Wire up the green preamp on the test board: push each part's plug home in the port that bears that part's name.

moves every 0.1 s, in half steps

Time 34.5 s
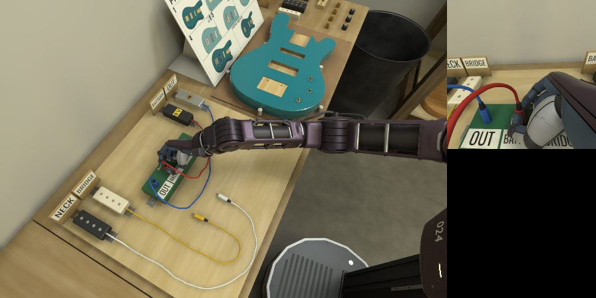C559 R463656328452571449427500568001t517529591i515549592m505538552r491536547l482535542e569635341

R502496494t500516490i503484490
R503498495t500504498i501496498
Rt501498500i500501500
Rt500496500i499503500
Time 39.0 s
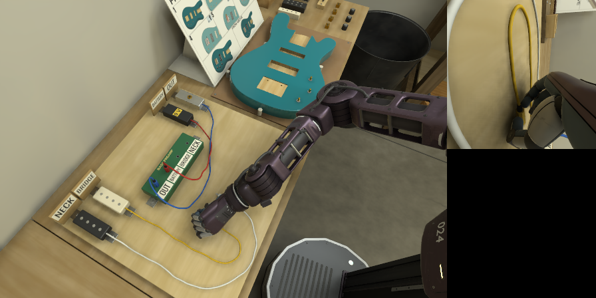C559 R486666299435571528460500408008t515525590i515554591m505537562r492534555l482533550e569622354

Rt500502499i500497499m500500499
Rt500505498i501494498m500500498r500500498l500500498
Rt501509497i502491496m500500497l500500498
Rt500498501i500502501m500500501r500500501l500500501
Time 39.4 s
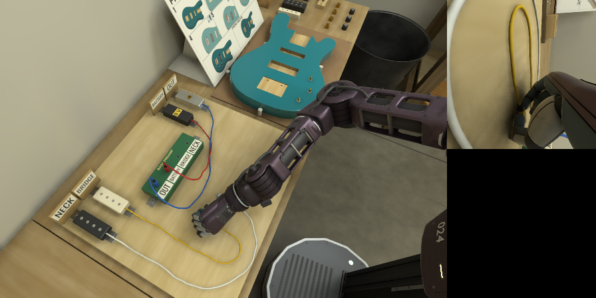C559 R486666299435570528460500408002t515529589i516550590m505537560r492534554l482533548e569622354

Rt500496502i499504502
Rt500495502i499505502m500500502
Rt500497501m500500501
Ri500501500
Rt500500501i500499500
R500502500t500504500i500495500
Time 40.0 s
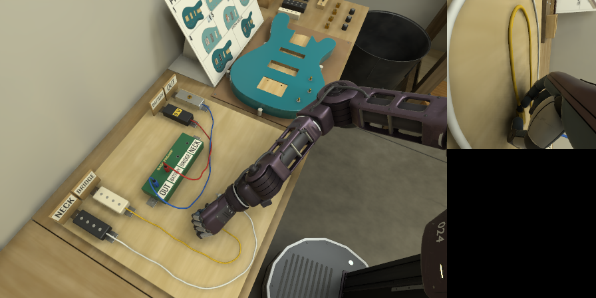C559 R486666299435570528460500408008t514525590i515554592m505536562r492534556l482533550e569622354

R500504500
Ri500495500
R499504497i501495500
Ri501495500
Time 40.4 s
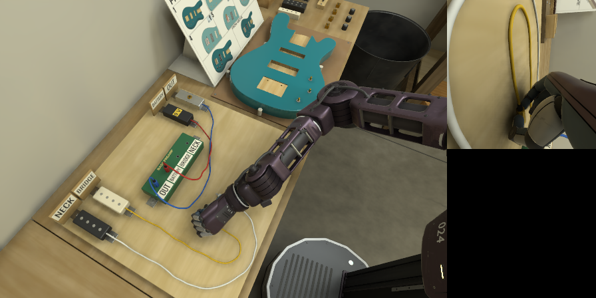C559 R486666299435570528460499408003t514528590i515551592m505536562r492534556l482533550e569622354

Rt500498500i500499499
R503500499t501502498i501496497m500500499r500500498l500500499
R506492499t501507496i501493495m500500497l500500498
R509472497496502499500t502509495i502491495r500500497l501500498
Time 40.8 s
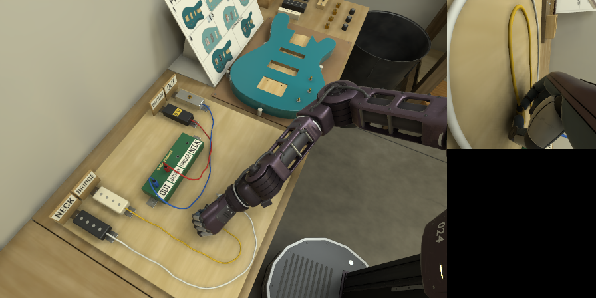C559 R486666299435571528460500408002t515528590i515549591m505536561r492534555l482533550e569622355

R513450492489508498500t501505498i501495498m500500497l501500498
R517436490478520497500t500504499i500496499m500500497r500500498l501500498
R518430488466532494500r500500498
R517432492456540494500m500500497r500500498l500500498
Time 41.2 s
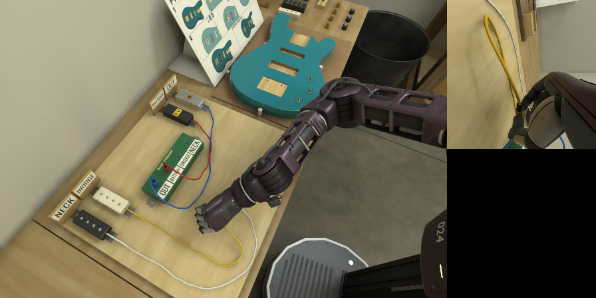C559 R489655298440576526449488415002t515528590i515549591m505537557r492534552l483533547e571621356

R515432496451544494500i501495498r500500498l500500498
R507436504450546493500t501505498m500500498r500500498
R497440515450546493500m500501498r500500498l500500498
R487446527448546494500r500501498l500501498
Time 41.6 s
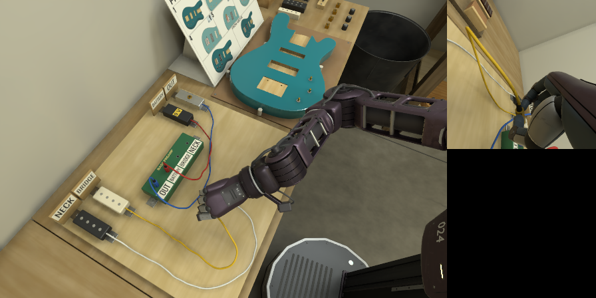C559 R491642298450586515426467442002t515528590i515548592m505537555r492533550l482533545e573625355

R482450538448546494500
R479460546448546494500
R477472552448546494500r500501499l500501499
R476488556448546494500e511516495
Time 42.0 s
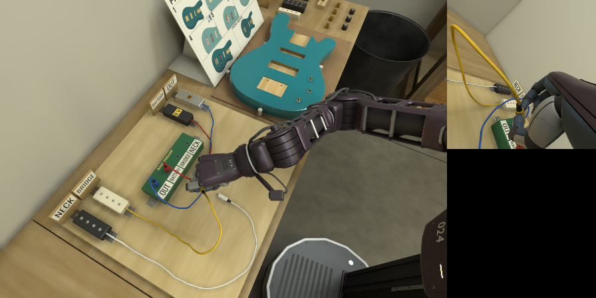C559 R487635307456590498412457481003t515528590i515548592m505538554r492535548l482534544e575628354

R476498561448546494500
R476506564450546495500r499501499
R478508562450546495500
R478510562450546495500
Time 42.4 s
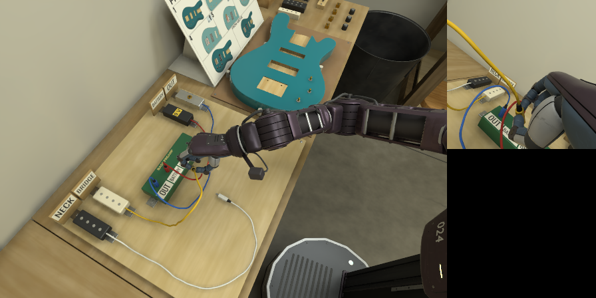C559 R482635319457588479411462524003t515528590i515548592m505538554r491536547l482535543e577632352

R478508562450546495500
R478510562450546495500
R477512559450546495500
R473520554453544495500
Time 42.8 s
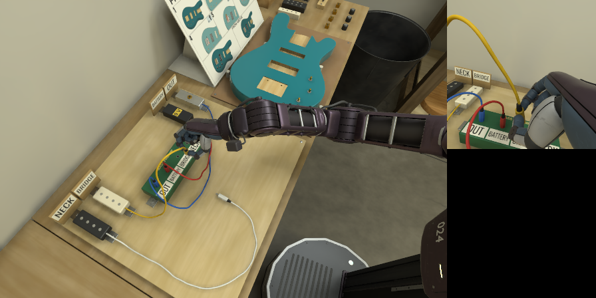C559 R478637331451580464423480561003t515528590i515548592m505538554r491536547l482535543e577636348

R469530546457540495500t501506498i501495498m500500499
R467542535466532497500t501507497i501494497
R470550523478520500500t501508496i501493496
R478546512490510501500t501509496i501491496
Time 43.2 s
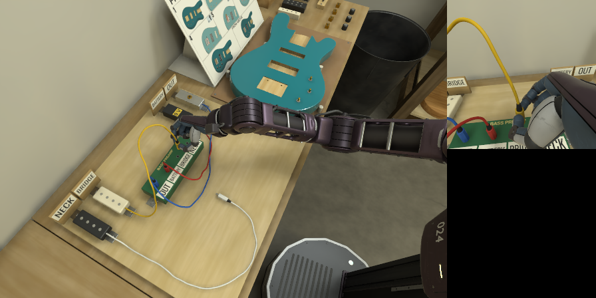C559 R471644338445571457438499578002t515528590i515548592m505538553r491536547l482535543e574638343

R488534504t501510495i502491495
R496518499t501509496
Rt501506497i501494497
Rt500504498i500495498
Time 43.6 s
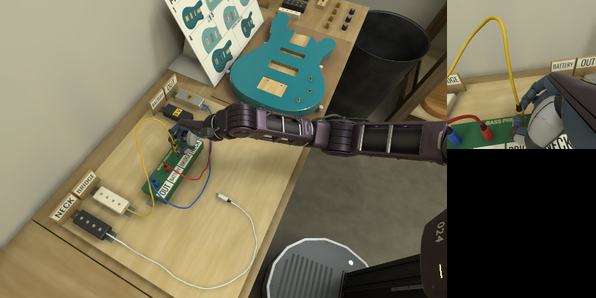C559 R469649339444571457439500579002t515528590i516548592m505538553r491536547l482535543e573639341

R502500497t501504498
hold
Rt501505498
hold
